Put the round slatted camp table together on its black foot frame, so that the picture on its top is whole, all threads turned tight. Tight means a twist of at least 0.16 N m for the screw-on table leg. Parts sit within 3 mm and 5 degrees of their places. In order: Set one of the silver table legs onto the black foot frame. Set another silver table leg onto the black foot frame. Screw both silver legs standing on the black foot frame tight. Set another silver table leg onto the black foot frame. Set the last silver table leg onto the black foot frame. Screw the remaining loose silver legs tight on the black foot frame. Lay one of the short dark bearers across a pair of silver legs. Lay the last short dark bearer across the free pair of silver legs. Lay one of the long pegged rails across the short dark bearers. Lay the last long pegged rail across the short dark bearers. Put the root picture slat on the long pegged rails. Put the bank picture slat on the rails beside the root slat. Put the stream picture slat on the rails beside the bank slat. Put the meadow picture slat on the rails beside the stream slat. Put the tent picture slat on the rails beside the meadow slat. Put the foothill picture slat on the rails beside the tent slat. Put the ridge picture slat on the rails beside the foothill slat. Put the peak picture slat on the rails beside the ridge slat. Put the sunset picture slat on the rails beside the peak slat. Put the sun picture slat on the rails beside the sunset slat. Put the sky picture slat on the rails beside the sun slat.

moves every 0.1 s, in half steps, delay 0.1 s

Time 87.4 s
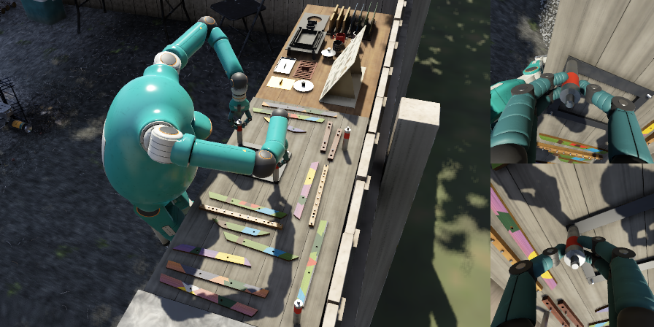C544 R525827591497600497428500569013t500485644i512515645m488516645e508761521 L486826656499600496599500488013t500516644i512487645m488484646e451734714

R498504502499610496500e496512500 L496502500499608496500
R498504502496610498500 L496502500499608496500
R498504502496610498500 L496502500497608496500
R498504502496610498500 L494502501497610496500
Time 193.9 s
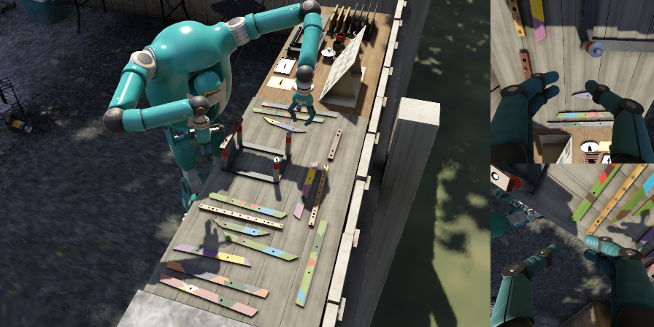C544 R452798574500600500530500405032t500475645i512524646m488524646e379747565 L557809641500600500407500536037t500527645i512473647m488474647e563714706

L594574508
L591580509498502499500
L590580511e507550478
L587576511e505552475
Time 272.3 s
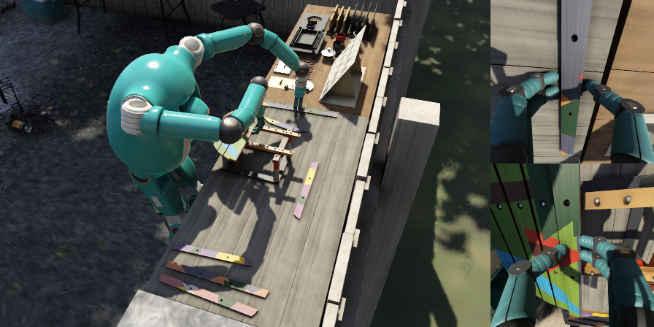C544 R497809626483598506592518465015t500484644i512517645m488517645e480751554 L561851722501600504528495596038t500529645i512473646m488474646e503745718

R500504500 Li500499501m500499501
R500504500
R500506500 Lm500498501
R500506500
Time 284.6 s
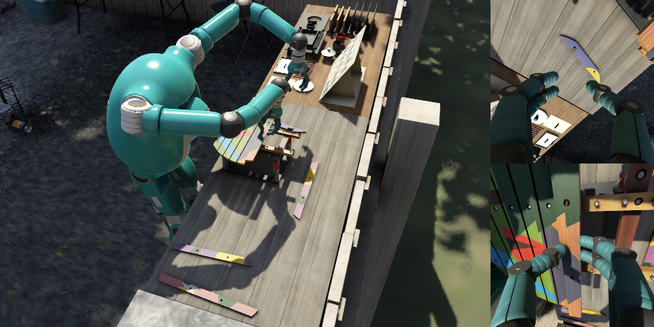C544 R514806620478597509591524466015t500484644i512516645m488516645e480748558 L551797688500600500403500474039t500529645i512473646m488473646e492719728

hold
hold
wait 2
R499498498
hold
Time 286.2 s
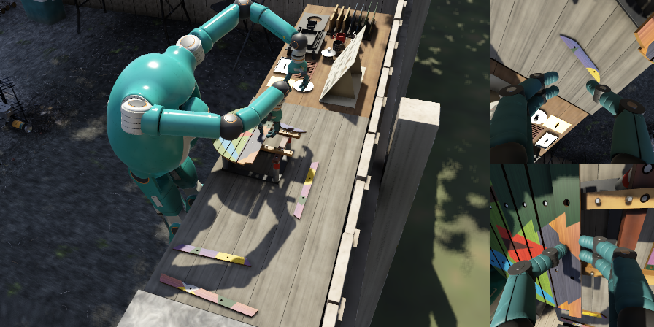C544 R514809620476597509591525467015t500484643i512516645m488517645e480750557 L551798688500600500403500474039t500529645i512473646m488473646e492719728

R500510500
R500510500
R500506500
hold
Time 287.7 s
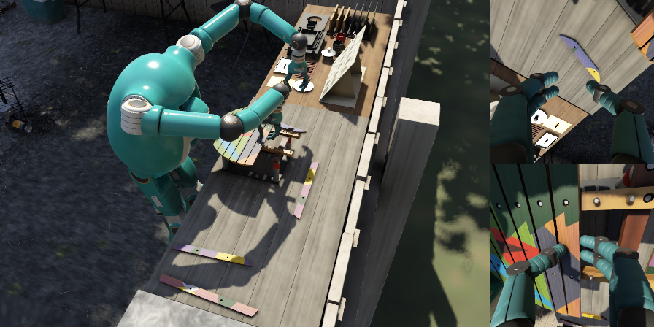C544 R514811619476597509591525467019t500482644i512519645m488519645e480751557 L551798688500600500403500474039t500529645i512473646m488473646e492719728

R498448488500504500500i500507501m500507501 L500500500500434500500
R494442456499522498500t500494501i500505501m500506501 L500498500500420500500
R491450421498540494500t500497501 L500500500502418499500
R488470392495558491500e475484373 L499500498502418499500
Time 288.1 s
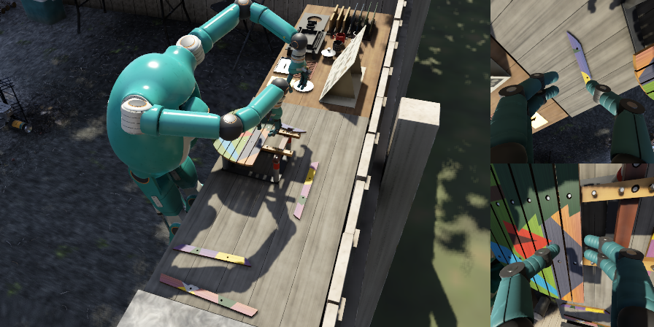C544 R513802615478597510588524460035t500473645i512525646m488525646e480747551 L551798689500600500422499437039t500529645i512473646m488473646e491719728

R487488382492570490500i500501500e462488371 L499500498500418500500
R484498379489576493500i500501500e453492383 L500500500500420500500
R486498380489576493500e447488397 L501498502502420499500
R486500380488576495500 L500500500502418499500
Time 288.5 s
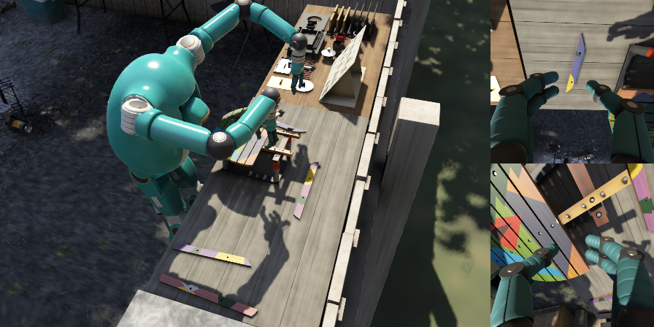C544 R511798590492599512559515421038t500472645i512527646m488527646e472745523 L551797688500600500473500404039t500529645i512473646m488473646e492719728

R486498380487576498500 L500500500500418500500
R488498386485572499500 L500502500500418500500
R489498396487564500500 L500500500500418500500e503492495
R492500416492546501500 L500500500500418500500
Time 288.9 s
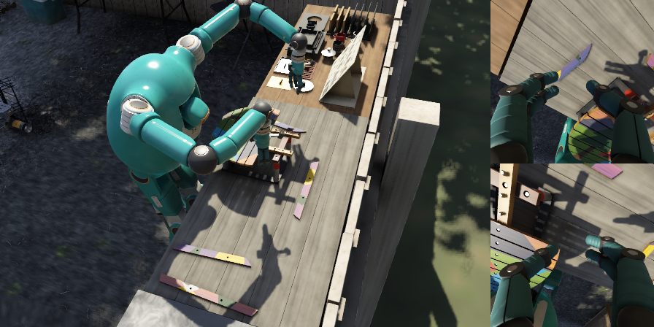C544 R508798564500600504507504400038t500472645i512527646m488527646e460742505 L551798688500600500535500406039t500529645i512473646m488473646e492718727

R494500443496524501500 L500498500500418500500
R497498472 L500500500502418499500
L501500502502418499500
R502500499498500501500 L501500502500418500500
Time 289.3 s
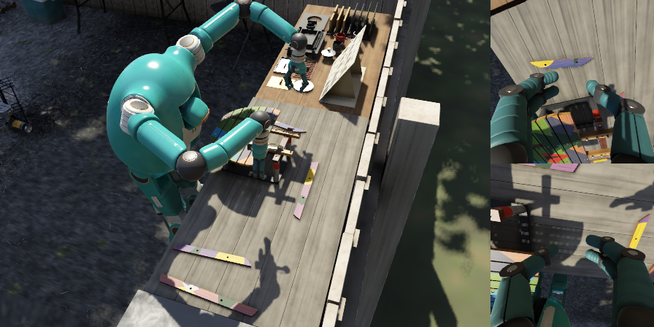C544 R506797550500600501484501401038t500472645i512527646m488527646e453741499 L551797688500600500583500444039t500529645i512473646m488473646e492717727

L500500500500422500500
L500500500500452500500
L500500500500484500500
hold
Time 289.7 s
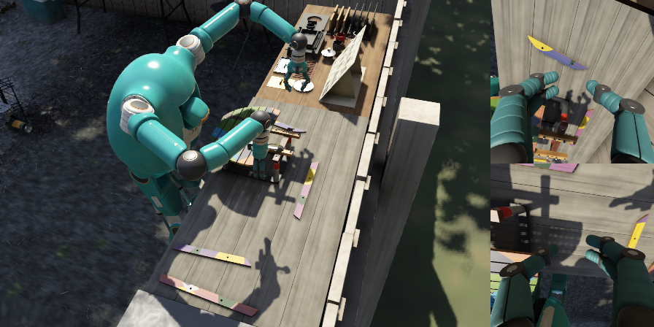C544 R507797550500600500484500401038t500472645i512527646m488527646e453741499 L551797688500600500600500493039t500529645i512473646m488473646e492717727

hold
B500499499
B501495490
L499500498 B502487474
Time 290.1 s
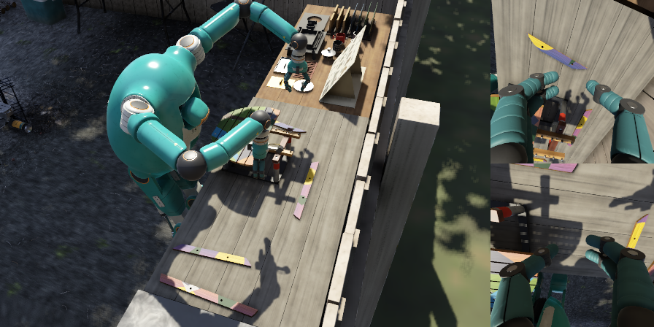C544 R506797550500600500484500401038t500472645i512527646m488527646e453741499 L551798688500600500600500494039t500529645i512473646m488473646e492717727

B503479458
B504474448
B504472445
B504474449
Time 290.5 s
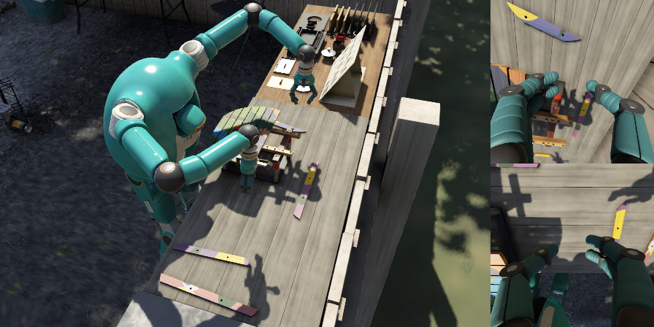C544 R494797527500600500471500404038t500472645i512527646m488527646e438741486 L557798658500600500598500480039t500529645i512473646m488473646e502717708

B503480459
B502488476
hold
hold
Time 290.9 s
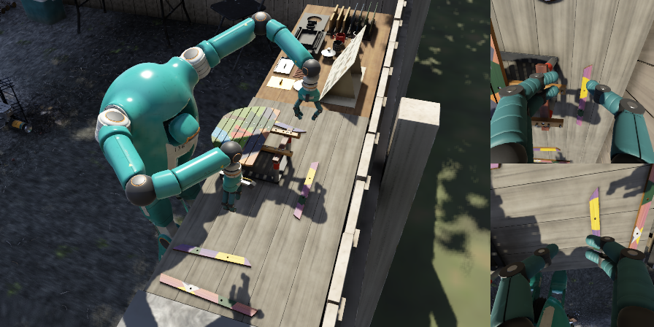C544 R482797511500600500461500408038t500472645i512527646m488527646e419741475 L559797634500600501595500470039t500529645i512473646m488473646e511717687

hold
hold
hold
hold
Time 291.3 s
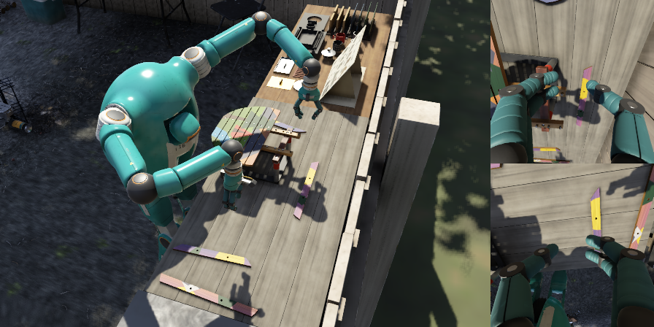C544 R483797512500600500461500408038t500472645i512527646m488527646e419741475 L559798636500600500595500470039t500529645i512473646m488473646e511717687

hold
hold
R489516479 L499502472
R478534453 L500504439
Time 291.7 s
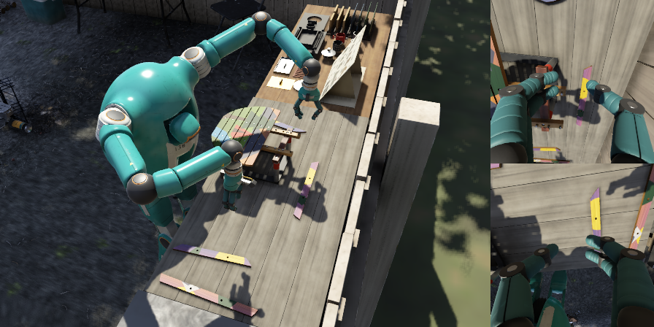C544 R483798512500600500462500408038t500472645i512527646m488527646e419741475 L559798635500600500596500470039t500529645i512473646m488473646e511717687

R467552428 L501506410
R461562414 L501506391
R456568407 L502506381
R457570404 L501508377e530508397
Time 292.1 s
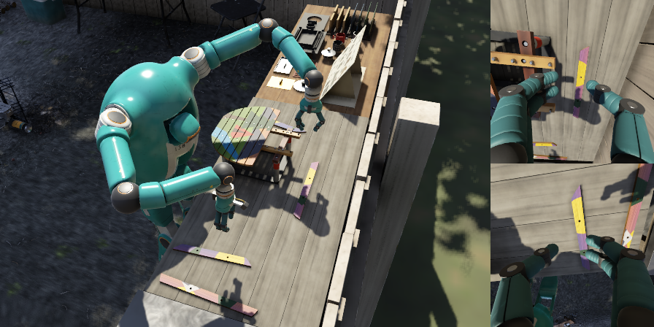C544 R475810495500600500461500408038t500472645i512527646m488527646e408745470 L560799614500600500595500470039t500529645i512473646m488473646e517718674

R455570405 L499516378e523512394
R455568405 L501528384e517522398
R455570405 L500560408
R456568407e463514497 L499590434
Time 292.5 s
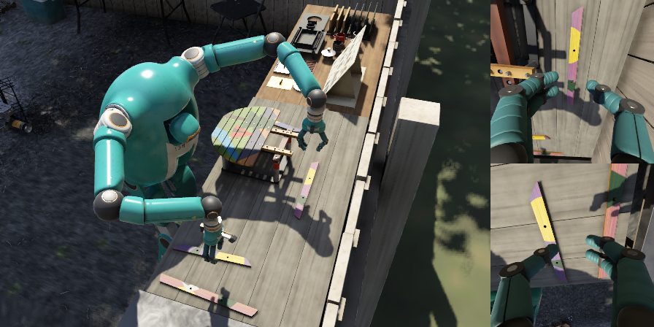C544 R465825474499600500461500408038t500472645i512527646m488527646e395749467 L560804588500600500595500470039t500529645i512473646m488473646e523722651

R460568412e474516500 L501610467
R463570422e482524502 L502620487
R476566449 L499622498
R490550476 L500606500
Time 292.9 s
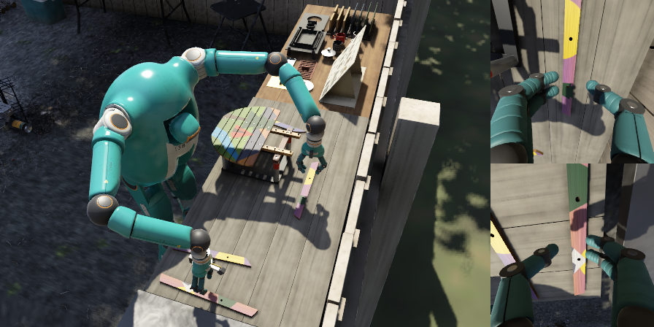C544 R456841456499600500461500408038t500472645i512527646m488527646e389754467 L560829581500600501595501470039t500529645i512473646m488473646e524736638

R497528492 L500584500
L500560500
L500528500
L500510500
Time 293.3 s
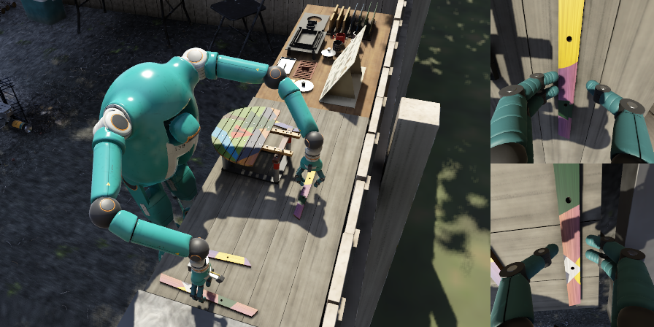C544 R456846454500600500461500408038t500472645i512527646m488527646e390757467 L560845581500600500595500470039t500529645i512473646m488473646e523749633

hold
hold
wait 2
R501500502 L499498503
hold
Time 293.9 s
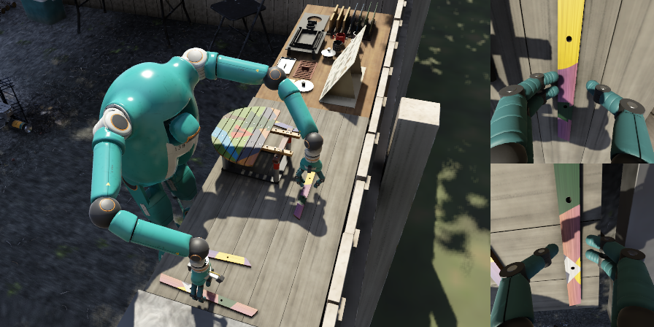C544 R456846454500600500461500408038t500472645i512527646m488527646e390757467 L560846581500600500595500470039t500529645i512473646m488473646e523750633

R501500502
hold
hold
R502512499505500497500 L494512501498502497500
R504524500508500495500 L488522500496504493500
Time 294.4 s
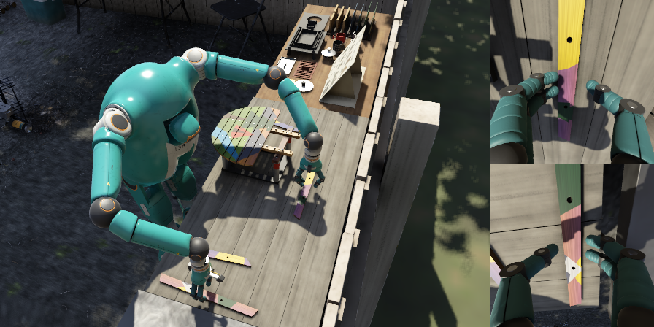C544 R456846454500600500462500408038t500472645i512527646m488527646e390757467 L560846581501600500595499470039t500529645i512473646m488473646e523749634

R503528501 L490526499
R502520499 L496522500498502497500
R500512500 L498514501
L500504500500500500500
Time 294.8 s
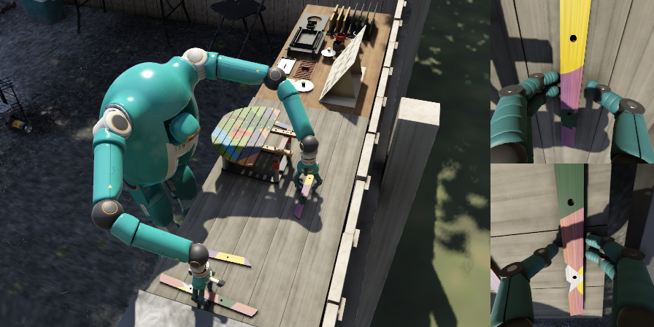C544 R457851454502600504461504408038t500472645i512527646m488527646e390761468 L558851581504600498595495468038t500529645i512473646m488473646e523751635

L500504500i500499501
Lm500499501
Rt500504500i500496500m500497500 Lt500496500i500503501m500503501
Rm500496500 Lt500495500i500504500m500504500
Rt500505500i500496500 Lt500495500i500505500m500505500
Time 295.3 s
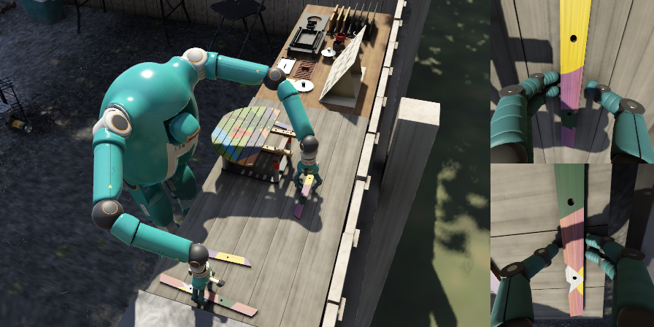C544 R456851454502600504461504408037t500472645i512527646m488527646e391761468 L558851581504600498595496468038t500528645i512473646m488474647e523751635

R502502499t500504500i500496500m500496500 Lt500495500i500505500m500505500
Rt500504500i500496500m500496500 Lt500495500m500505500
Rt500504500i500496500 Lt500495500i500504500m500505500
Rt500501500i500500501m500501500 Lt500501500i500505500m500501500
